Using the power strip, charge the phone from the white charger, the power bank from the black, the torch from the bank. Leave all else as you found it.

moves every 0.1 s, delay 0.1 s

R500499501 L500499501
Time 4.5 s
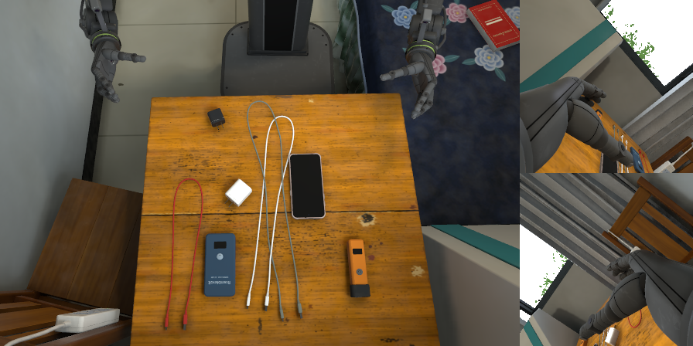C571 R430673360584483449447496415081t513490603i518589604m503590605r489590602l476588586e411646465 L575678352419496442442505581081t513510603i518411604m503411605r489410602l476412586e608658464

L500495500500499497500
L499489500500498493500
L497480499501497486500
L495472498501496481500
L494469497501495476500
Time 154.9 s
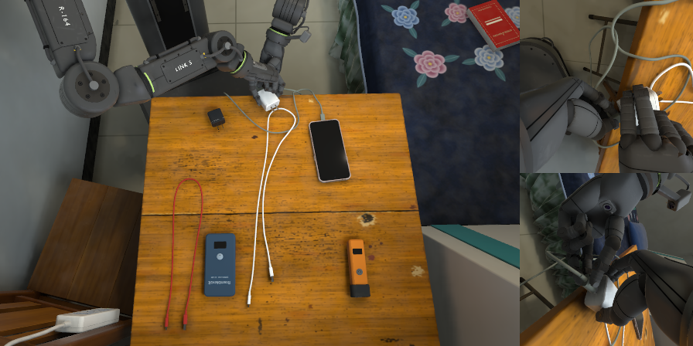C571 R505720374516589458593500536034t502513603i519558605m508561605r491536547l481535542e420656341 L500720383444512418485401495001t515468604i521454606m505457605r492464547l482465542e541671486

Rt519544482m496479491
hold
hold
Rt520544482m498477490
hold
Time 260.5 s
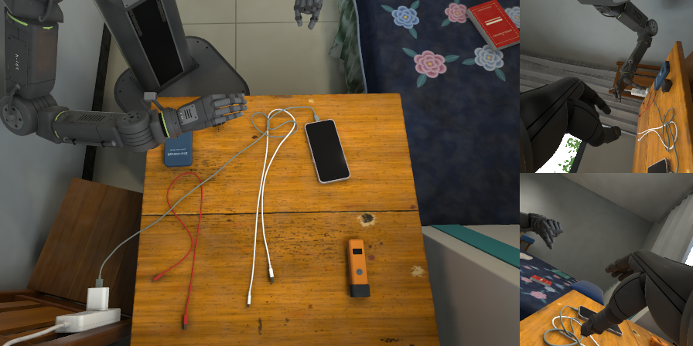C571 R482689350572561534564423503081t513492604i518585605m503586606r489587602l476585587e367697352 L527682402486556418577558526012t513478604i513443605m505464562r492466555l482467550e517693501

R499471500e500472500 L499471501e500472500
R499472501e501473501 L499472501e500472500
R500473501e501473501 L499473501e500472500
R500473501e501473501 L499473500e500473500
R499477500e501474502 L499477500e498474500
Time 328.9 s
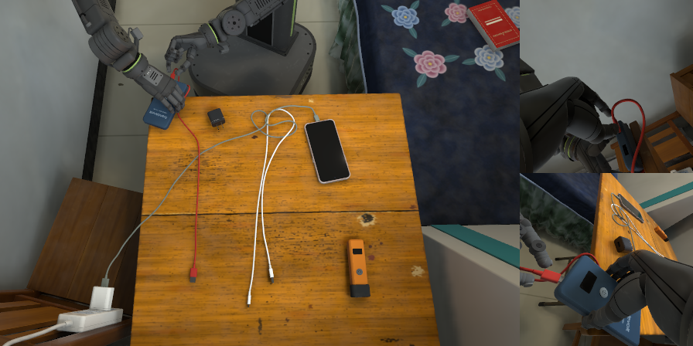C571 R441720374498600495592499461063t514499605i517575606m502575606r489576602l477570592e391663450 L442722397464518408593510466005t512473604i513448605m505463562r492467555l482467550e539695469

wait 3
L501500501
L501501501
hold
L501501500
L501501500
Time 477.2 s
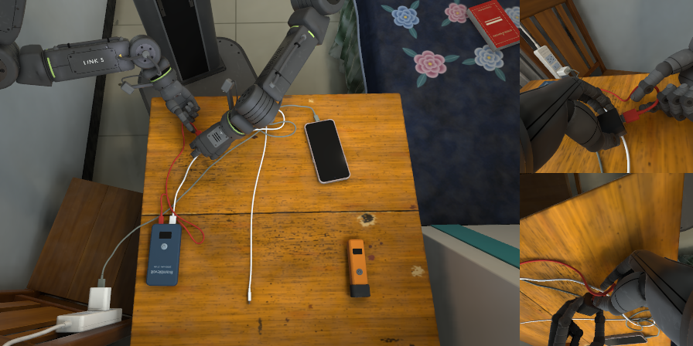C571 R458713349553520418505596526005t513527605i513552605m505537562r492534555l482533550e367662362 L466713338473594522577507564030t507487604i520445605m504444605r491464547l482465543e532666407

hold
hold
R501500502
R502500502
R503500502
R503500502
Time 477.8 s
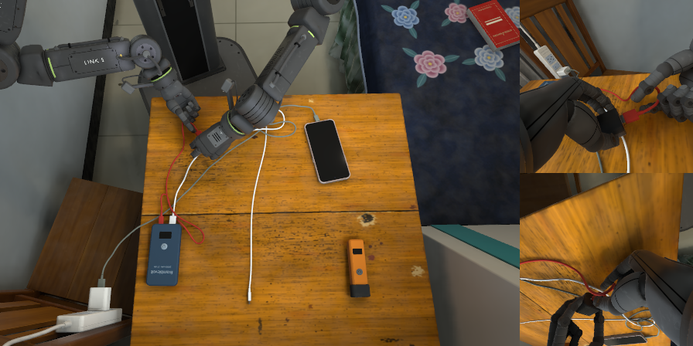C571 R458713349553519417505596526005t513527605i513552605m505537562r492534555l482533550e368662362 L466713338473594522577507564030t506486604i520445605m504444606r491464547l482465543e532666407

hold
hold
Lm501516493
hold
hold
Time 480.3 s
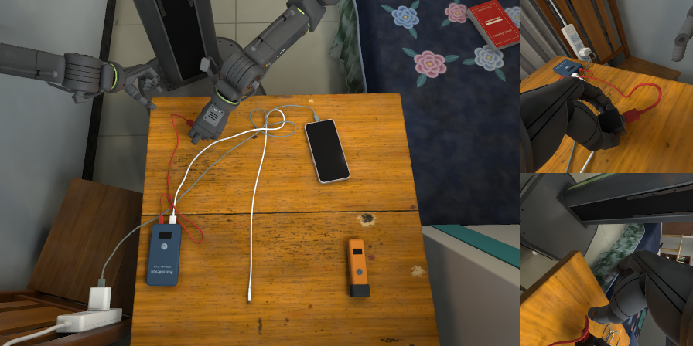C571 R436706365557579476510523597029t513510605i513568605m505537562r492534555l482533550e346632360 L463714348470595513544502590030t506486604i521445605m507443606r491464547l482465543e535673420

R492506493519500498500 L493500522502474498500
R495504495514500498500 L494500521501475498500
R497502497509500499500 L494499520501477498500
L495500517501480498500e481512522
L496503514501484498500
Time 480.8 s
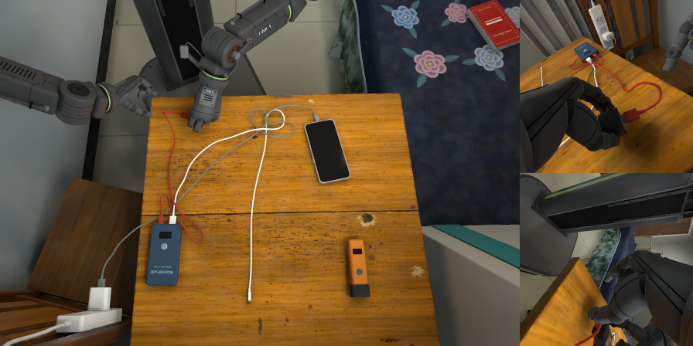C571 R433708363559581493511501599029t513510605i513568605m505537562r492534555l482533550e347633360 L460714356470595504512500599030t506486604i521445605m507443606r491464547l482465543e527680433

L497508510501489499500
L498511507500494499500
L500513504
L500510502
hold
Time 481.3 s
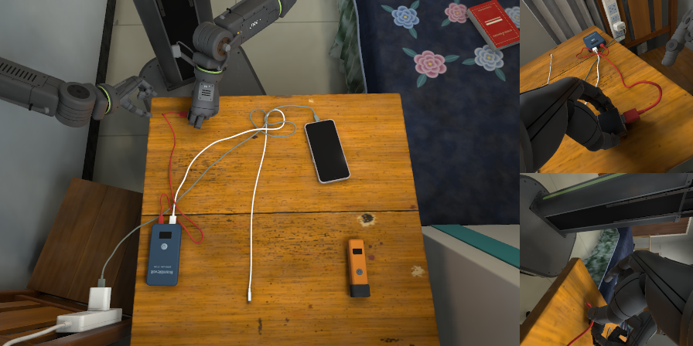C571 R433708363559581494511500599029t513510605i513568605m505537562r492534555l482533550e347633360 L459717359471596501499499600030t506486604i521445605m507443606r491464547l482465543e523683438

Lt508467490i497513496m498517492
hold
hold
hold
Lt504481496i499508498m498510496
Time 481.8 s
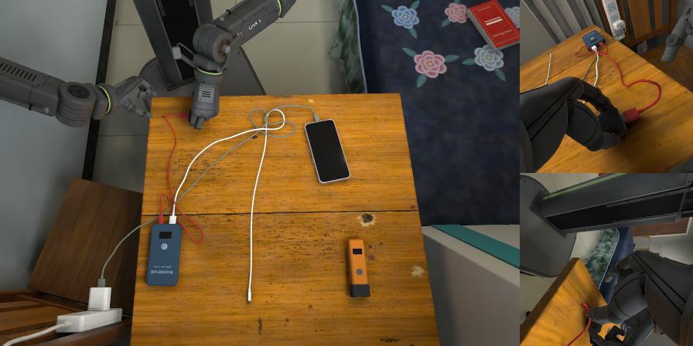C571 R433708363559581494511500599029t513510605i513568605m505537562r492534555l482533550e347633360 L459719359471596501499499600030t507486604i520444605m507444605r491464547l482465543e522683439

Lt500498500i500501500m500501500
Lt500501500i500499500m501499500
Lt500501500i500499500m501498500
Lt500501500i500498500m500498500
Lt500502500i500497500m500498500
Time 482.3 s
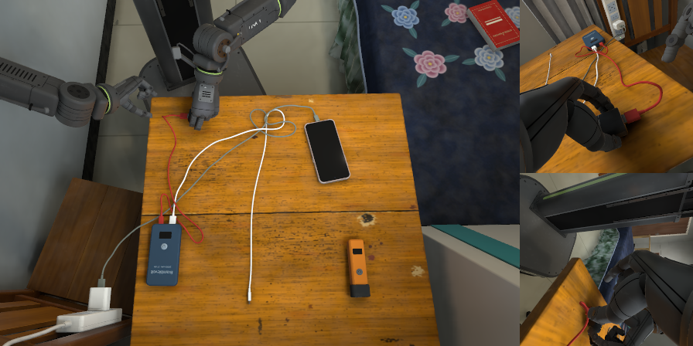C571 R433708363559581494511500599029t513510605i513568605m505537562r492534555l482533550e347633360 L459719359471596501499499600035t507489604i520443606m507441606r491464547l482465543e522683439

Lt502504500i500492500m500493500r500501502l500501501
Lt504505500i500489500m499490500r500502505l500500503
Lt504502500r500500504l500501503
Lt503499500r500500503l501502503
Ll501502503
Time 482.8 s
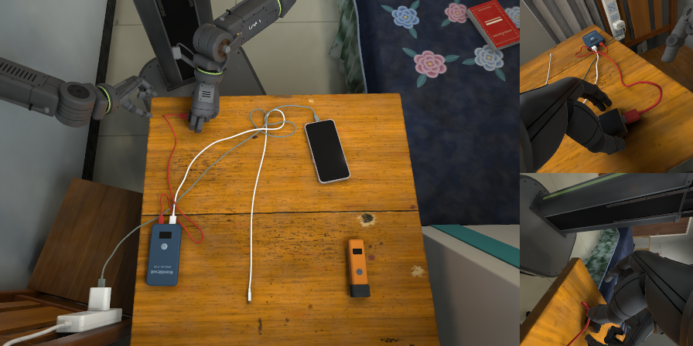C571 R433708363559581494511500599029t513510605i513568605m505537562r492534555l482533550e347633360 L459718359471596501499499600049t511493604i520432606m506432606r491466551l482465545e522683439

Lr500500502l500501503
Lt501499500
Lr500500502
Ll501500501
hold
Lr500500501
hold
L500498501t500502500i500498499m499498499r500501501
L500490501t500507500i500492499m499492499
L500480501500501500500t500510500i500490500m500490500
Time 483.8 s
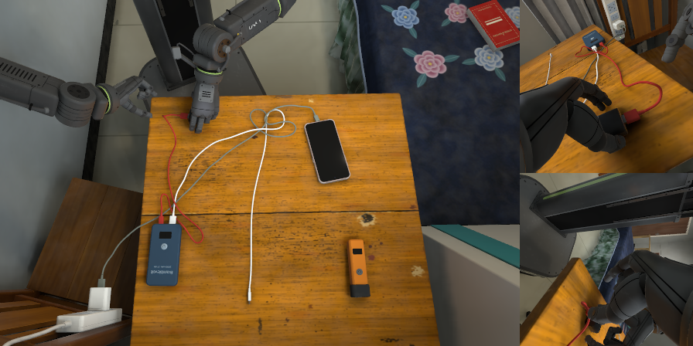C571 R433708363559581494511500599029t513510605i513568605m505537562r492534555l482533550e347633360 L459718359471596501499499600049t512492604i520430605m506430606r492466555l482467550e522683439

L500480501499508499500m500492500
L499485501498517497500
L499493501497525496500i500499500
L498497501496530496500
L499499501496532496500
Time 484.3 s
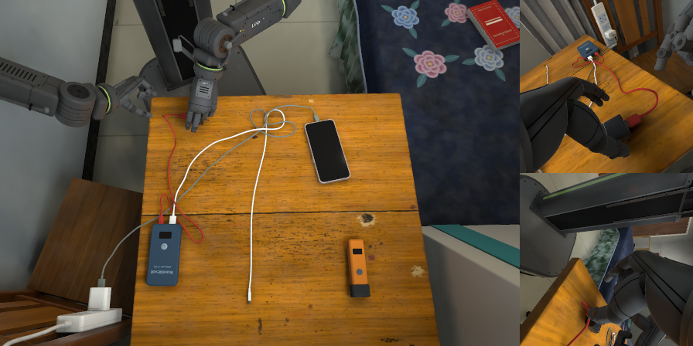C571 R433708363559581494511500599029t513510605i513568605m505537562r492534555l482533550e347633360 L459713359474596503514500599069t512501604i520420605m505420605r492467556l482467550e526681435

L499499501496534495500
L499499501496534495500
L498500502496534495500e521477470
L498500502496534495500
L498500502496533495500
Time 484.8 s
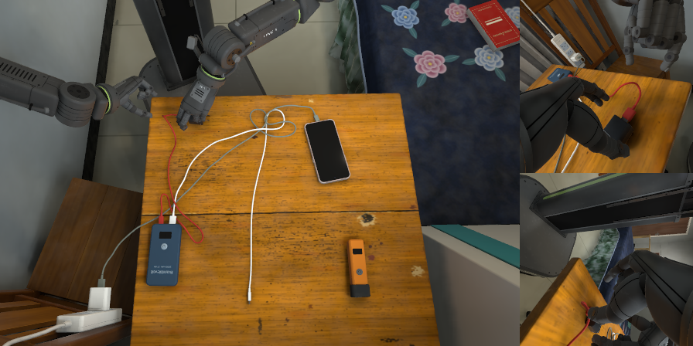C571 R433708363559581494511500599029t513510605i513568605m505537562r492534555l482533550e347633360 L458713360484598508556503583069t512502604i520420605m505420605r492467556l482467550e535674425

L499499501496533496500
L498499502496533496500
L498499502496534496500
L498500502496534495500
L498500502496534495500
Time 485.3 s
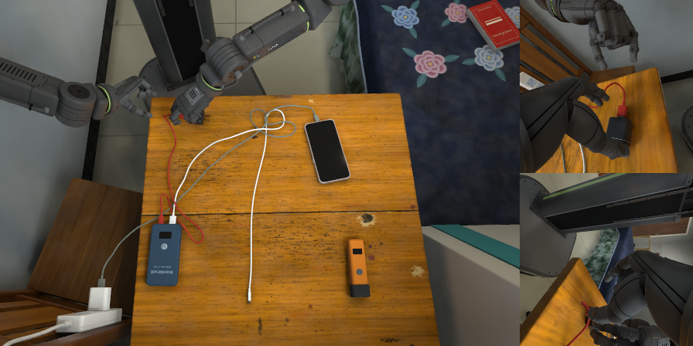C571 R433708363559581494511500599029t513510605i513568605m505537562r492534555l482533550e347633360 L458713360494600507588502548069t512502604i520420605m505420605r492467556l482467550e539666413

L498499502496533495500
L498499502496531495500
L498499502496529496500
L499500502497524497500
L499500502498519497500
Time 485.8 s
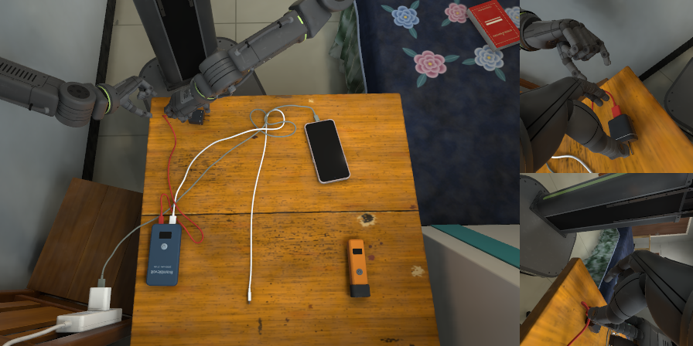C571 R433708363559581494511500599029t513510605i513568605m505537562r492534555l482533550e347633360 L457713360503600502600497505069t512502604i520420605m505420605r492467556l482467550e537660404

hold
L500499501499506499500
hold
hold
hold
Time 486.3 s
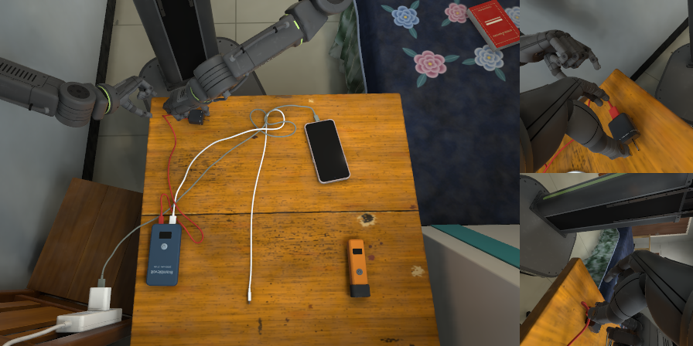C571 R433708363559581494511500599029t513510605i513568605m505537562r492534555l482533550e347633360 L457713360506600499599494488069t512502604i520420605m505420605r492467556l482467550e535658401

hold
L500501501t500496500i500502500m500502500
L500504501500500501500t501484501i499508501m500508500r500499498l500500499
L500507501500500502500t500494501i500503500m500503500r500499500l499500500
L500509501t500503500i500499500m500499500l500500501
L500509501500500502500m500497500r500500501l500500501
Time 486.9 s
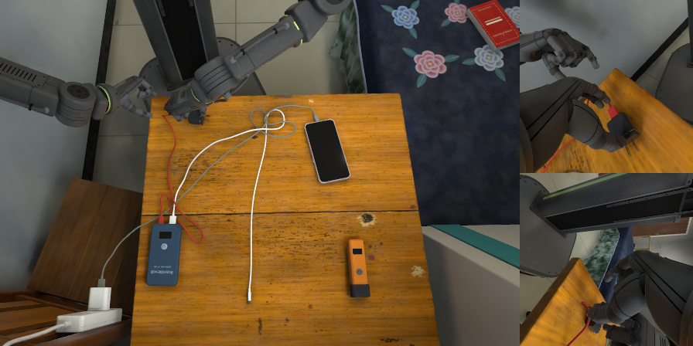C571 R433708363559581494511500599029t513510605i513568605m505537562r492534555l482533550e347633360 L457715360505600499599495488056t513493605i520425606m505424605r492466555l482467549e534659401

L500509501500500502500t500505499
L500508502500500502500
L500506501500500502500
L501504501
hold
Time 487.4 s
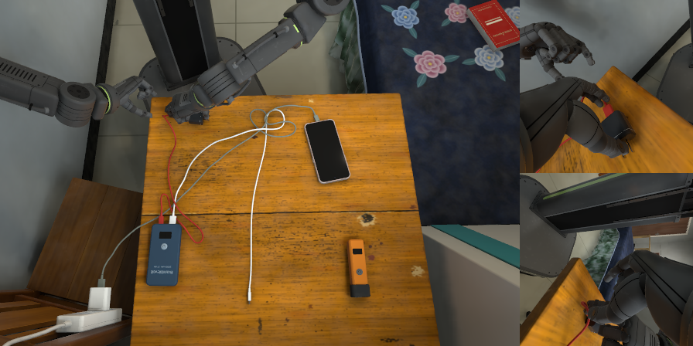C571 R433708363559581494511500599029t513510605i513568605m505537562r492534555l482533550e347633360 L456718361502600500599498488065t513499604i520422606m505422605r492466556l482467550e534661402

hold
hold
hold
hold
Lt500494500i500504500m500505500
hold
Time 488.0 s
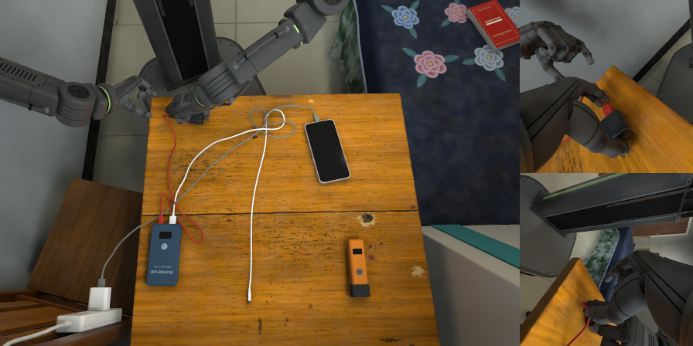C571 R433708363559581494511500599029t513510605i513568605m505537562r492534555l482533550e347633360 L456718361502600500599498488064t513499604i520422606m505422605r492466556l482467550e534661403

L500500501t500494500m500505500
Lt500494500i500504500m500502500
Lt500499500m501500500
Lt500499500i500499500m500501500
Lt500487500i499504500m500506499r500500499l500500499
Lt502471497i499512500m500513498r500500497l501500498
Lt503457489i498521498m500521495
Lt504455486i498523497m499523494r500500498l501500498
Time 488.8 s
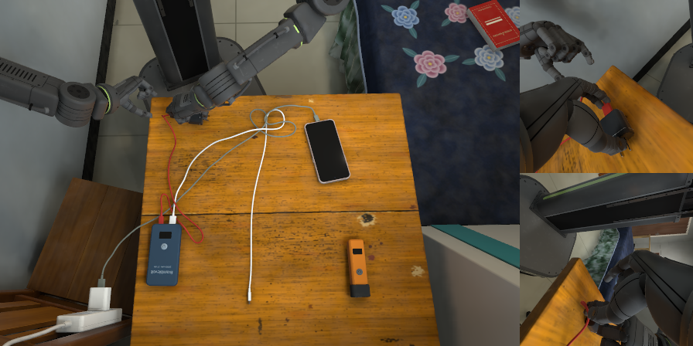C571 R433708363559581494511500599029t513510605i513568605m505537562r492534555l482533550e347633360 L456718361502600500599498488055t513494605i520426606m505426605r492466554l482467549e534661403

Lt504455485i498523496m499524494r500500498l501500498
Lt504457484i499525495m500525493r500500498
Lr500500498l500500498
Lr500500498l500500498
Li498523496m499524494r500500498l500500498
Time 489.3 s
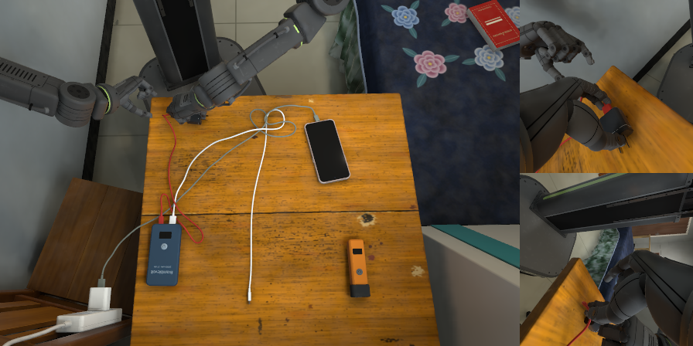C571 R433708363559581494511500599029t513510605i513568605m505537562r492534555l482533550e347633360 L456718361502600500599498488049t513490605i521429605m506429605r492466551l483467546e534661403

Lr500500498
Lr500499498l500499499
Ll500499499
Lm499524493
Li497515497m500527492r500499499l500499499
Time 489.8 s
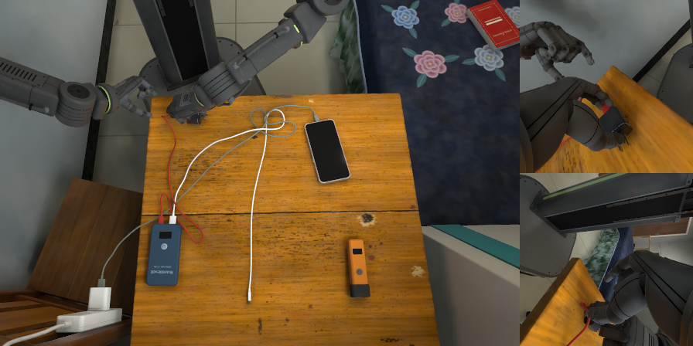C571 R433708363559581494511500599029t513510605i513568605m505537562r492534555l482533550e347633360 L456718361502600500599498488042t513488604i521439605m504427606r492465548l482466544e534661403

Li497507498m501530490
hold
Lr499499499l500499500
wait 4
Lt503460484
hold
hold
hold
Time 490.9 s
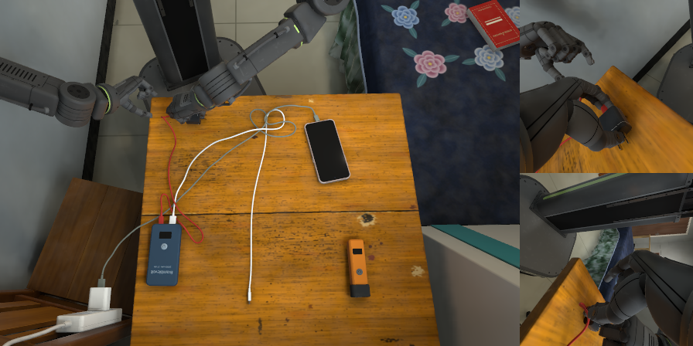C571 R433708363559581494511500599029t513510605i513568605m505537562r492534555l482533550e347633360 L456718361502600500599498488041t514487604i521440604m504426606r491464547l482465543e534661403

Lt502460484
hold
hold
hold
hold
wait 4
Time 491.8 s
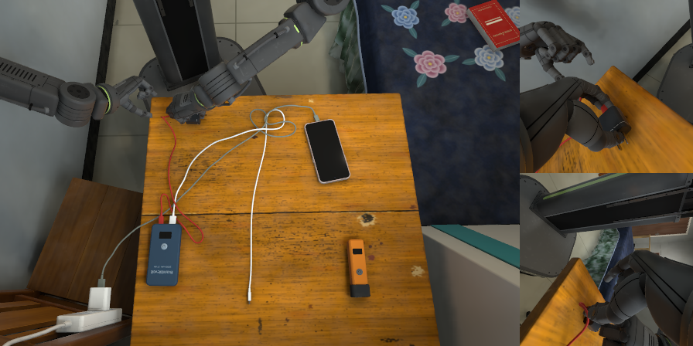C571 R433708363559581494511500599029t513510605i513568605m505537562r492534555l482533550e347633360 L456718361502600500599498488041t513486604i521440604m504426606r491464547l482465543e534661403

hold
Li497508499
hold
hold
Li497508498
hold
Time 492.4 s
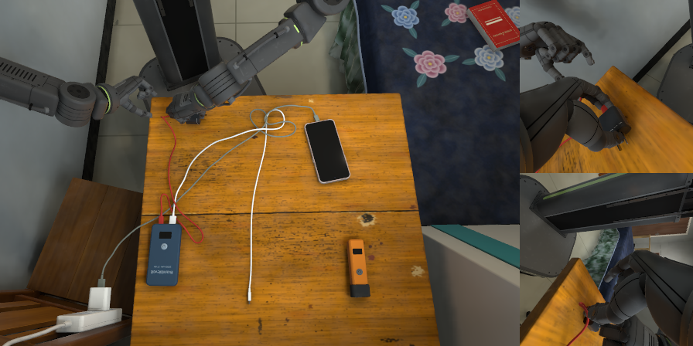C571 R433708363559581494511500599029t513510605i513568605m505537562r492534555l482533550e347633360 L456718361502600500599498488041t513486604i521440605m504426606r491464547l482465543e534661403

hold
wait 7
L500501500
hold
Lm502531489
hold
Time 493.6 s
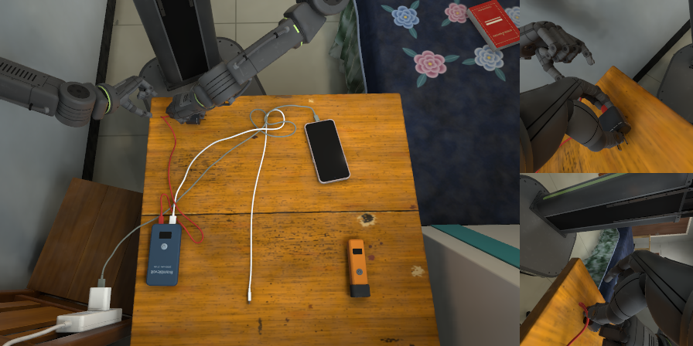C571 R433708363559581494511500599029t513510605i513568605m505537562r492534555l482533550e347633360 L456718361502600500599498488041t513486604i521440605m504426606r491464547l482465543e534661403

L501501501m502528491
Li496508498m501527492
hold
Lt506461485i496509498m500530491
Lt507462485
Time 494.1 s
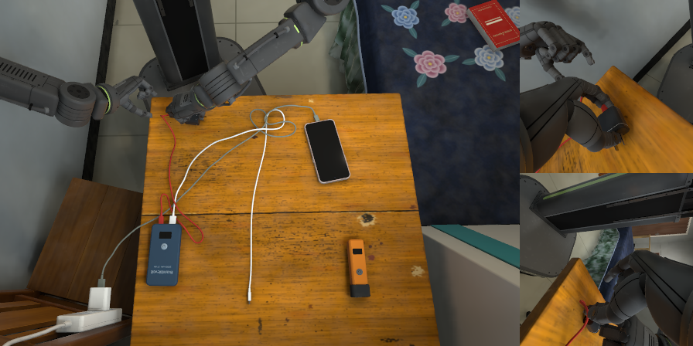C571 R433708363559581494511500599029t513510605i513568605m505537562r492534555l482533550e347633360 L456718361501600500599499488041t510485604i521440605m505424605r491464547l482465543e534661403

Lm500531490
Lt507462485m500533489
hold
Lt506461485i496509498
hold
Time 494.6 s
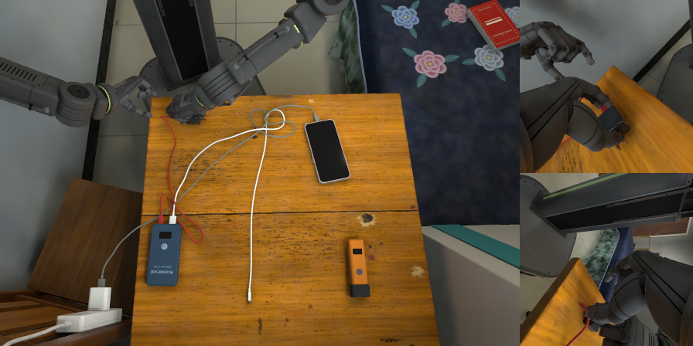C571 R433708363559581494511500599029t513510605i513568605m505537562r492534555l482533550e347633360 L457718361501600500599499488041t512486604i521440605m503425605r491464547l482465543e534661403

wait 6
Lt504461485
hold
hold
hold
hold
Lt503461485
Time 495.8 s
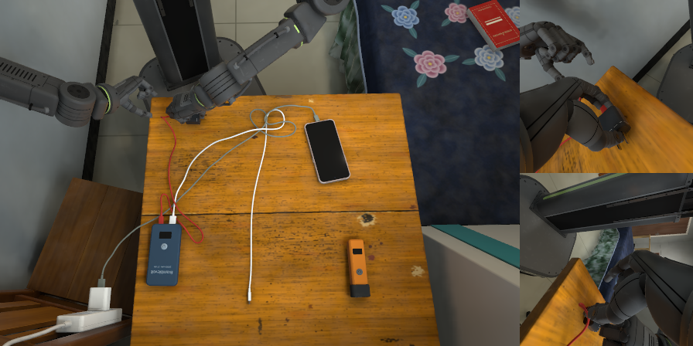C571 R433708363559581494511500599029t513510605i513568605m505537562r492534555l482533550e347633360 L457718361502600500599498488041t513486604i520439605m503425605r491464547l482465543e534661403

hold
Lm503532490
hold
Lm503528492
Li496510498m502528493
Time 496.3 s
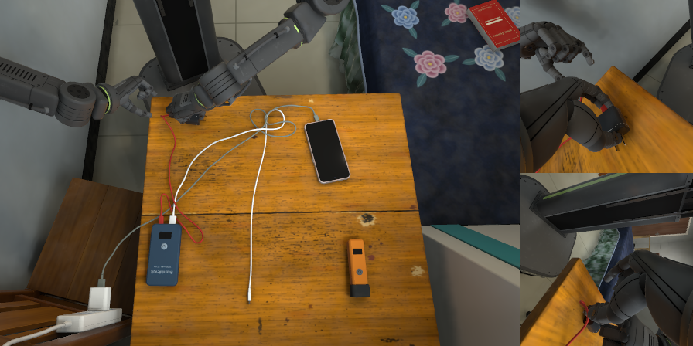C571 R433708363559581494511500599029t513510605i513568605m505537562r492534555l482533550e347633360 L456718361501600500599499488041t510485604i521440605m505425605r491464547l482465543e534661403

Lt507462485
Lt506468489i497508498m501524494
Lt502487498i498503499m501509499
Lt500501500i500499500m500500501
Lt499501500i500499500m500499500
